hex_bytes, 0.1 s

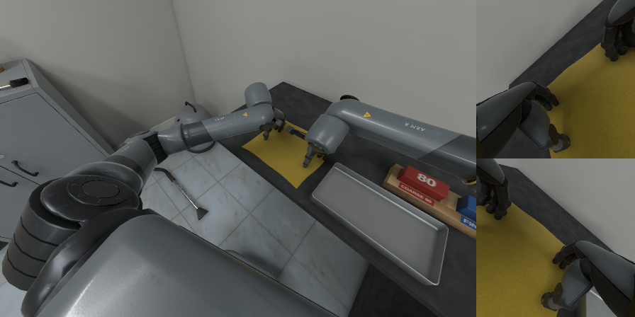R 270 462 355, -1 100 -2, 73 2 69, 61, tips 17 9 123, 27 87 124, 6 87 124, -16 85 121. L 143 462 493, -2 100 0, -73 -1 -69, 61, tips 17 -8 124, 27 -86 124, 6 -86 124, -16 -85 121. Base. Camera 479, 0 79 61, 100 0 0

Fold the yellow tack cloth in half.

7F980C80480080080073C80080D8007F27C68068007ED7FF8027E78007FE7E98028247EB8017158007EB8007FC828801800814800802815800800800800
